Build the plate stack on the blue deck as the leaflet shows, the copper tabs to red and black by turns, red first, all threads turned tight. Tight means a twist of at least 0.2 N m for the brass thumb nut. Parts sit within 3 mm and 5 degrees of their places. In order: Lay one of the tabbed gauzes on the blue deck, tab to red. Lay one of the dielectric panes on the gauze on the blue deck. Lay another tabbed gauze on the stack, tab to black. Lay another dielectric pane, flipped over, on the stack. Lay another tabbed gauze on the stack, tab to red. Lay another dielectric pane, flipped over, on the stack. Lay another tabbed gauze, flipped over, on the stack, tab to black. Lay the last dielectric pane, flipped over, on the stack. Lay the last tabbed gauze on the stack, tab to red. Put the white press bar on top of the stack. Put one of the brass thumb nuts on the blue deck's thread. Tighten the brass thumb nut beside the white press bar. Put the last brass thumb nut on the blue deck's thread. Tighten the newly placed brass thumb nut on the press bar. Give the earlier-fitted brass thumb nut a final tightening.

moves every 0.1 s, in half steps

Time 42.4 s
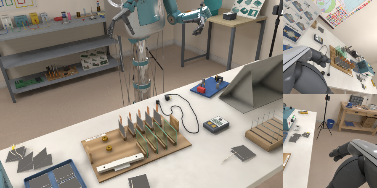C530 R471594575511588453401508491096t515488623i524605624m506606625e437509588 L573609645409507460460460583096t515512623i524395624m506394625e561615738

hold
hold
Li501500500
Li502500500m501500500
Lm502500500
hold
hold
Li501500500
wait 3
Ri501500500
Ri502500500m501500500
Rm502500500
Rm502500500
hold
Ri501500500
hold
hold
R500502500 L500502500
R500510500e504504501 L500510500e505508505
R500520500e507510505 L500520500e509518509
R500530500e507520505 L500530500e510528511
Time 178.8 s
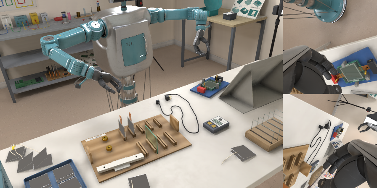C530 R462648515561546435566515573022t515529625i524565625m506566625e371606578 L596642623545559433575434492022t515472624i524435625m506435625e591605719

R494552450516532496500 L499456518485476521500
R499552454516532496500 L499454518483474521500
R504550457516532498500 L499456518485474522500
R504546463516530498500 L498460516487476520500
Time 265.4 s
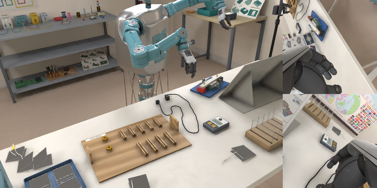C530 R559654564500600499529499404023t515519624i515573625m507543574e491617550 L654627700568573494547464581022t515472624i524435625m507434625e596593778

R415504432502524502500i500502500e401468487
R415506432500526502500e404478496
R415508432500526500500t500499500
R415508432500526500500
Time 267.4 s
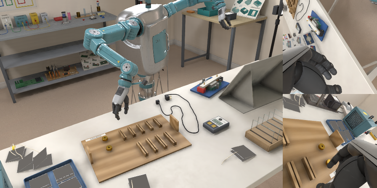C530 R466669493500600501439501421025t515520624i515574625m507544574e434596564 L654627700568573494547464581022t515472624i524435625m507434625e596592778

R419526435498524500500
R426526442498522500500
R440526451500520500500
R458520466500514500500
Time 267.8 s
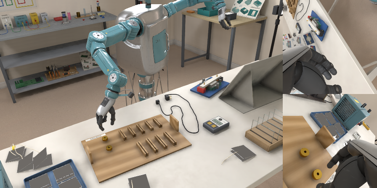C530 R450675481501600501427501432025t515520624i515574625m507544574e439600560 L654627700568573494547464581022t515472624i524435625m507434625e596592778

R475512480498508500500
R489506492
hold
hold
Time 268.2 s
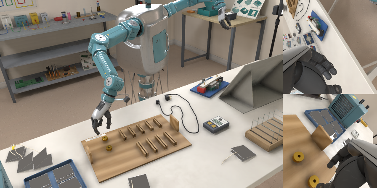C530 R447676478501600500425501434025t515520624i515574625m507544574e441601559 L654627700568573494547464581022t515472624i524435625m507434625e596592778

R500500500
hold
R500506500
R502514502
R502526502500500502500
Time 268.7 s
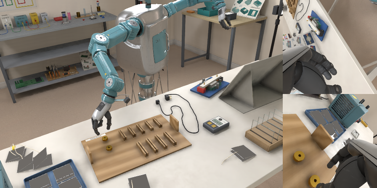C530 R447677478501600500425500434025t515520624i515574625m507544574e441602559 L654627700568573494547464581022t515472624i524435625m507434625e596592778

R502532502
R502534502
R500532502
R500528500
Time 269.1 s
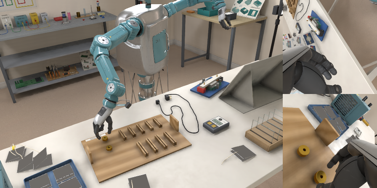C530 R447685479500600500425500434025t515520624i515574625m507544574e444604558 L654627700568573494547464581022t515472624i524435625m507434625e596592778

R500524500
R500518500
R500510500
R502504500
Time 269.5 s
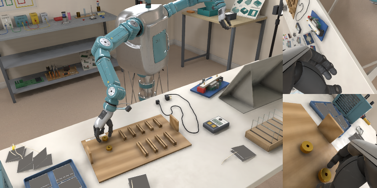C530 R447689479500600500425500434025t515520624i515574625m507544574e445606557 L654627700568573494547464581022t515472624i524435625m507434625e596592778

R502502500
hold
Rt500503500i500498500
Rt500505500i500496500
hold
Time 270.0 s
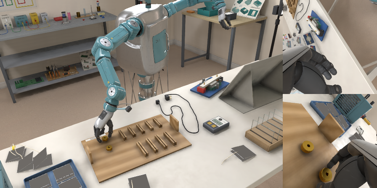C530 R447689479500600500425500434023t515521624i515573625m507544574e446606557 L654627700568573494547464581022t515472624i524435625m507434625e596592778

Rt500504500i500496500
Rt500503500i500496500
Rt500503500i500496500
Rt500503500i500496500
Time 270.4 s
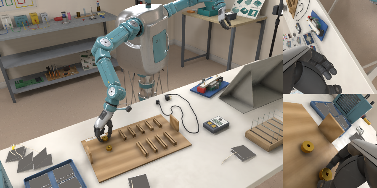C530 R447689479500600500425500434015t516526624i515568625m507544574e446606557 L654627700568573494547464581022t515472624i524435625m507434625e596592778

Rt500504500i500496500
Ri500496500
Rt500501500i500498500
Rt500507498i501493498m500499498
Rt501513496i502487496m500500497
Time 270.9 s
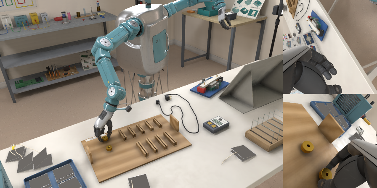C530 R447689479500600500425500434011t516528624i516565625m507544573e446606557 L654627700568573494547464581022t515472624i524435625m507434625e596592778

Rt501515495i502486495m500500497
Rt501515496i502485496m500500497
Rm500500497
Rm500500497
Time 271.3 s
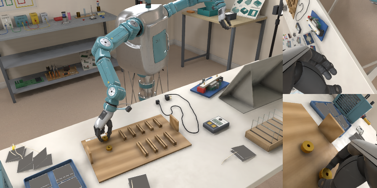C530 R447689479500600500425500434010t515529624i516565625m507544569e446606557 L654627700568573494547464581022t515472624i524435625m507434625e596592778

Rm500500497
hold
R500498500m500500497
R500494500
R500484500m500500497
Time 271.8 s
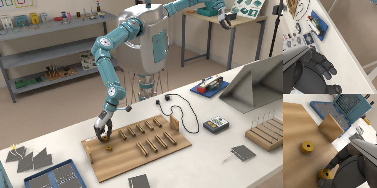C530 R447688479500600500425500434010t515529624i516565625m507544565e445606557 L654627700568573494547464581022t515472624i524435625m507434625e596592778

R500476500
R501468504
R507462507500498500500m500501499
R523458517500490500500
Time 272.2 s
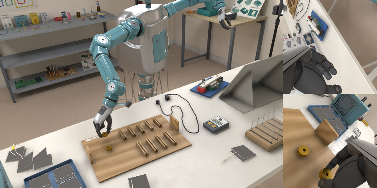C530 R448682480500600500425500434010t515529624i516565625m507544563e442603558 L654627700568573494547464581022t515472624i524435625m507434625e596592778

R537460531500484500500
R556464546502476500500
R569470556502470500500e467480523
R578474563500466500500
